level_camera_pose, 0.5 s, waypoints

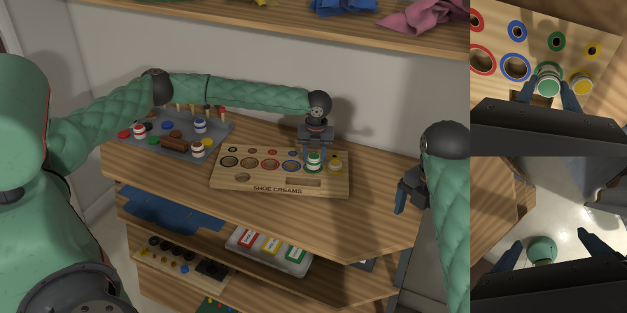R 357 694 645, 0 100 0, 55 0 -84, 110. L 214 906 1155, 0 100 1, 98 0 -18, 46. Camera 1773, -3 61 79, 100 5 0
R589673411500600500555500416110 L554727539500600501598500482046

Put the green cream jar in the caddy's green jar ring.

L553727539500600501598500482040
